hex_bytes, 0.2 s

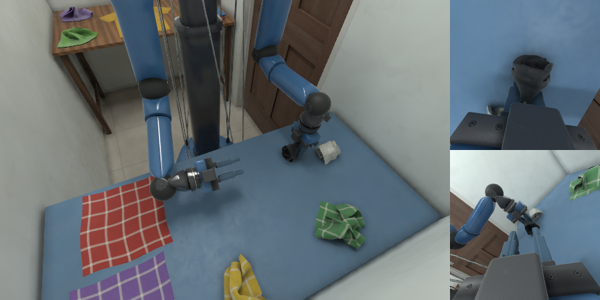R 50 564 368, 94 0 33, 27 57 -77, 28. L 296 665 508, 2 100 -3, -34 4 94, 16. Base. Camera 1444, 2 79 61, 100 -2 0

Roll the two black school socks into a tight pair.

800800800800800800B458067FD8017F58007FEE80800800800
